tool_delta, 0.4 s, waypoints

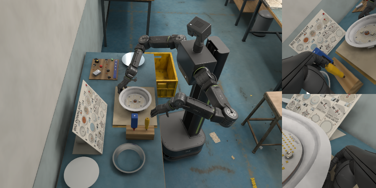R -75 1404 1280, 8 93 -36, -92 -7 -39, 0, tips 15 29 90, 16 46 92, 6 37 59, -9 34 52, -18 33 48. L 179 1186 921, 0 100 0, 99 0 -16, 81, tips 13 10 103, 18 -89 104, 3 -90 105, -11 -90 102, -24 -88 86. Base. Camera 1410, 4 74 68, 100 -5 0

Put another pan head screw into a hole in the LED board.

R372492438495454473500t500502499i500499499m500500501r500500500l500500500 L500500500t500500500 B500500500
